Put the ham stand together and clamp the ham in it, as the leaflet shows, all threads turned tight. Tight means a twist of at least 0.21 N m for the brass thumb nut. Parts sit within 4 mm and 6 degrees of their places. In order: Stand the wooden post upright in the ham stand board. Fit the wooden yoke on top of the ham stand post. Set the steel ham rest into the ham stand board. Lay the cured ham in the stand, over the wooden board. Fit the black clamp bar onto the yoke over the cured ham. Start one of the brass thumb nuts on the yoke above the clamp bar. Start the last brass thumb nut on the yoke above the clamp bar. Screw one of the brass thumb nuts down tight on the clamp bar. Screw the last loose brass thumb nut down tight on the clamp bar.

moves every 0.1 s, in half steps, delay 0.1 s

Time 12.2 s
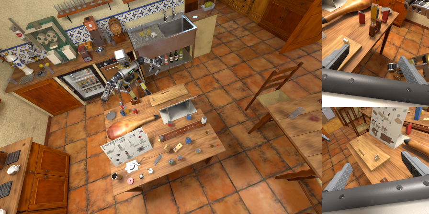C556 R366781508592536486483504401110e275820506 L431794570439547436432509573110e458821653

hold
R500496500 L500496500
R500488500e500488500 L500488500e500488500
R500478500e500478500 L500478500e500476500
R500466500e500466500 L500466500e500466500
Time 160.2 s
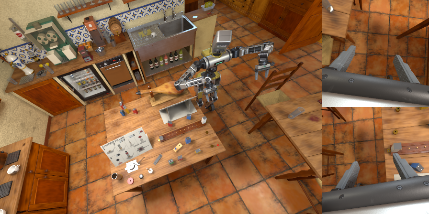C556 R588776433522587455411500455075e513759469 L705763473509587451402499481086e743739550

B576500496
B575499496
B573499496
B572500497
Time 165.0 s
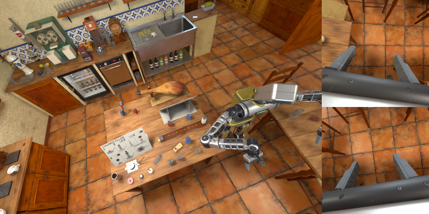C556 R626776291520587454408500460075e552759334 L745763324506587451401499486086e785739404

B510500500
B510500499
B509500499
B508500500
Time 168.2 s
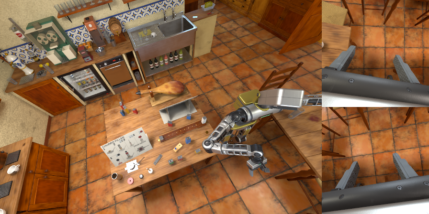C556 R628776281520587454408500461075e554759325 L747763315506587451401499486086e788739394

B500500535
R504500500 L503500501 B500500550
L503500503 B500500561
B500500567
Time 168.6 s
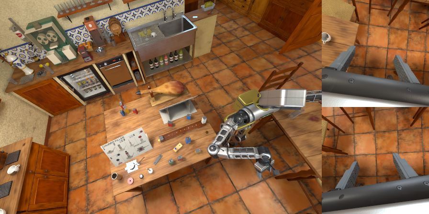C556 R645776278526587457414500448075e566759311 L759763328513587452404499473086e788739412

B500500570
B500500569
B500500563
B500500552
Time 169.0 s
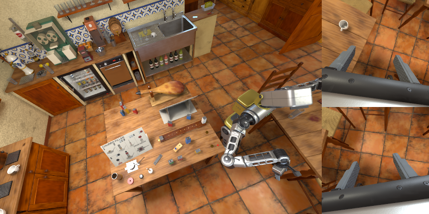C556 R671776278534587463427500432075e587759295 L772763350522587455411499454086e784739438

B500500539
L499500498 B500500523
R497500499 B503500509
L499500496 B514500504
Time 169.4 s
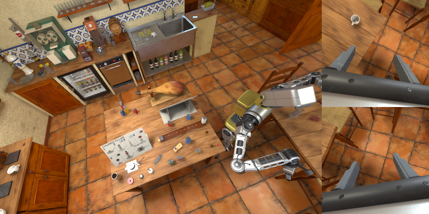C556 R680776280537587466432500427075e596759289 L776763359526587457415499447086e781739448

B530500507
B543500512
B549501515
B545501514
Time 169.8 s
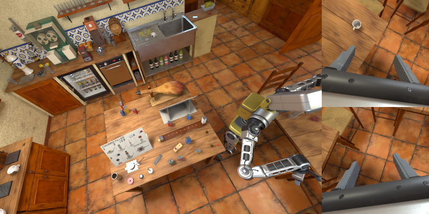C556 R694776268538587467434500424075e609759275 L787763349527587458417499445086e789739439

B533501510
B515500504
B503500498
B501500491
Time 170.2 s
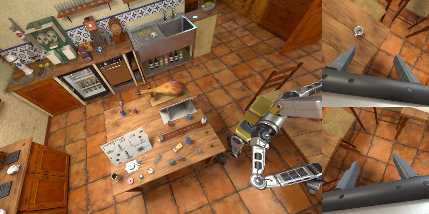C556 R702776261538587468436500423075e617759267 L794763345527587459418499443086e795739434

B506500483
B512499476
R500502496 B516499469
L499500498 B519499462
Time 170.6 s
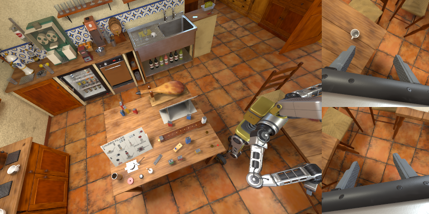C556 R697776257536587465431500428075e612759268 L794763334525587457414499449086e800739423

B522500455
R500500500 B524499449
B527499444
L497500499 B530498438
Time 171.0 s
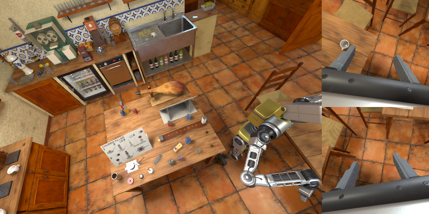C556 R684776247531587460421500439075e602759271 L791763309518587454407499462086e811739396

R497500499 B532498433
B534498429
L499500498 B536498425
B537497422
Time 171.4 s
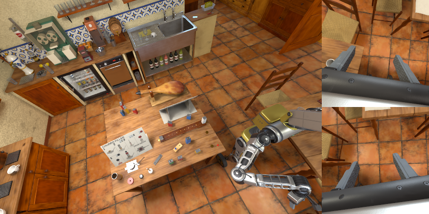C556 R663775237522586455410500457075e588759277 L782763275508587451402499482086e819739355

B538497419
R498502501 B540497417
B541497415
B541497414
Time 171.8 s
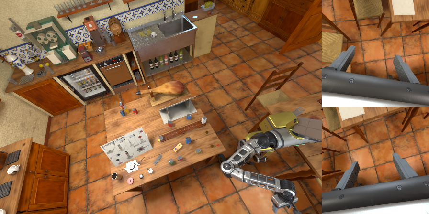C556 R637776230510587451402500480075e574759288 L761763238496587451400499507086e817739307

B540496414
B540496414
B540497415
L498500501 B540498417
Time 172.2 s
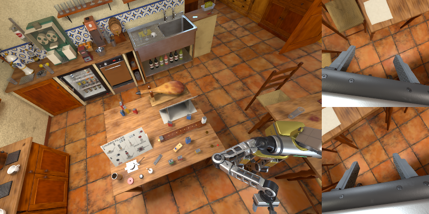C556 R609776231497587450400500506075e563759303 L731763207484587453405499532086e803739259

B539497420
B537497422
R498500501 B535497426
B533498430
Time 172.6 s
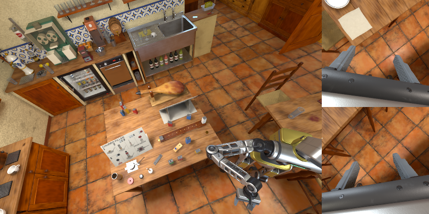C556 R585776237486587452404500528075e557759318 L698763185473587458415499553086e780739220

B531498435
B529499439
R500500500 B526499445
L503498501 B523499451
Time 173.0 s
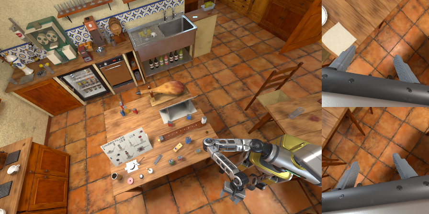C556 R567776245477587455411500545075e554759330 L669763174466587464426499568086e756739193

B520499457
B518499463
B514500470
B511500478
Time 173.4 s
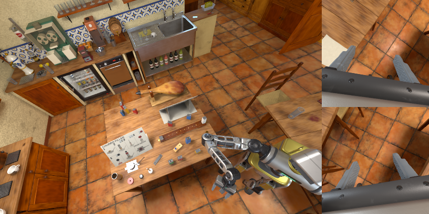C556 R558776252473587458416500554075e554759337 L652763171463587468434499575086e742739182

R502498499 B507500485
L504500499 B504500493
R501500497 L502500499 B503500495
B509500490
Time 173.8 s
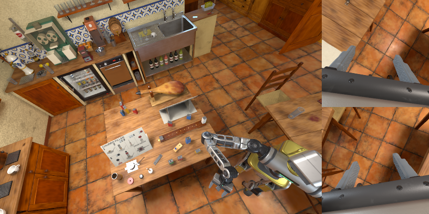C556 R554776254471587459418500558075e553759340 L646763170461587469437499577086e734739177

B519500480
R496502500 B530499469
R496504500 B539498459
L496502500 B546498450
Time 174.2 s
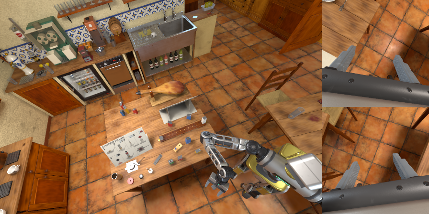C556 R544776257468586462424500564075e550759342 L627763165458587472443499582086e716739164

B553498443
R498500501 B559497437
B564496432
L496500501 B567495428
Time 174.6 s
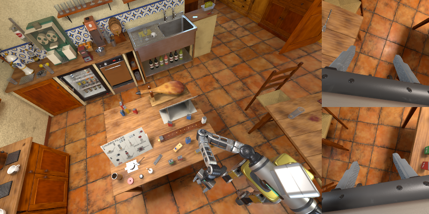C556 R521776265461587468437500577075e543759348 L586763159454587481459499591086e674739142

B569495425
B570495424
B569495425
B567495428
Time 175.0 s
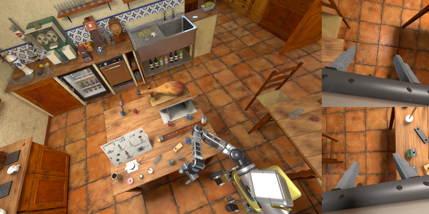C556 R497776280455587477455500589075e536759356 L536763162451587491481499598086e618739126

B564496431
B560497436
B554497442
B546498450
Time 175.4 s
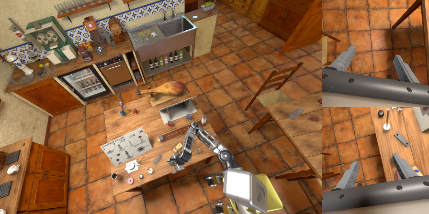C556 R480776295452587485471500596075e533759362 L499763173451587500498499600086e578739123

B538498458
L504498499 B530499467
B521500477
R501500497 B511500488
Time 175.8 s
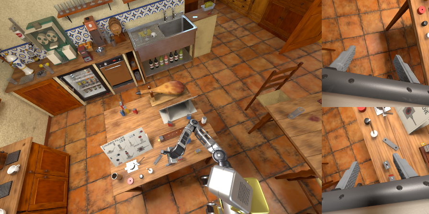C556 R470776308451587491483500599075e530759369 L474763184451587506510499599086e541739125

L506498498
L506498498
hold
R497500499
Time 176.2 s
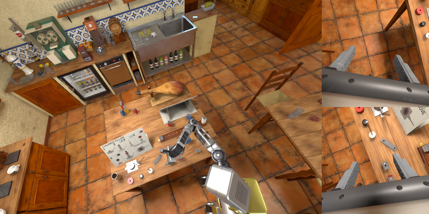C556 R470776308451587492484500599075e530759369 L473763184451587506511499599086e540739126

hold
hold
hold
R493522509499492498500
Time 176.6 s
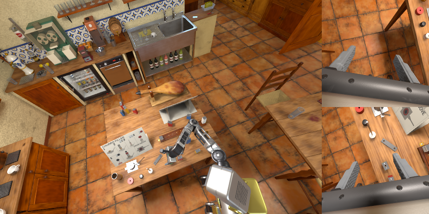C556 R470776308451587492484500599075e530759369 L473763184451587506511499599086e540739126

R483548517500484496475
R474572527500474496500
R464588530500466496500
R459596532502462495500
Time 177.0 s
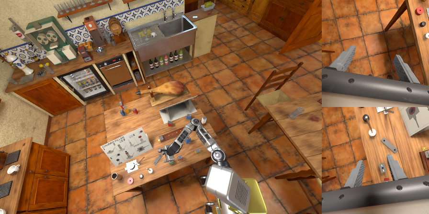C556 R465787312455588485470501595050e535761371 L473763184451587506511499599086e540739126

R455598529500462496500
R455600528501464497500
R457600527500466500500
R460602525500468500500
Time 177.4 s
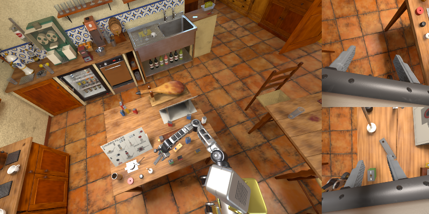C556 R455811319464589473443501582050e536768371 L473763184451587506511499599086e540739126

R463604527501468502500
R467604527501470502500
R474600527501474502500
R482582520501480502500
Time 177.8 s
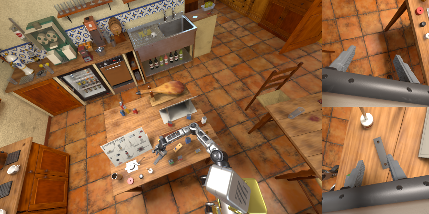C556 R448833325470589466426501568050e533776366 L473763184451587506511499599086e540739126

R488560515501486502500
R495530508
R499510503
hold
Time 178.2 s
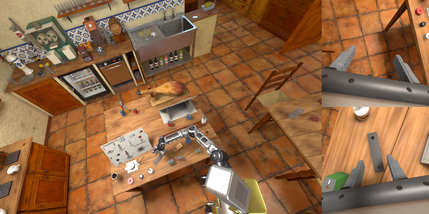C556 R447841327472589465422500563050e531779364 L473763184451587506511499599086e540739126

hold
hold
R492518495
R486536486501498502500
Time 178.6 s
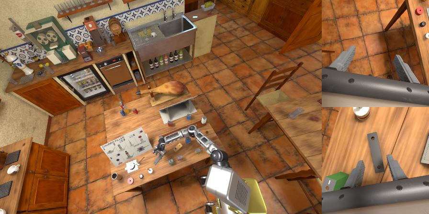C556 R446841327472589465422500563050e531779364 L473763184451587506511499599086e540739126

R484548480
R482550481500500500500
R486542484
R491530486
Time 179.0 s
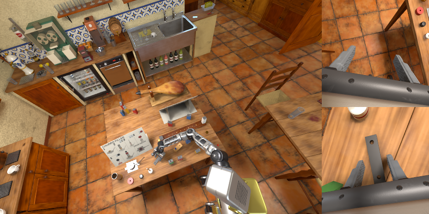C556 R443852323472589464422500562050e526785358 L473763184451587506511499599086e540739126

R495516493
hold
hold
R500500500500500500460
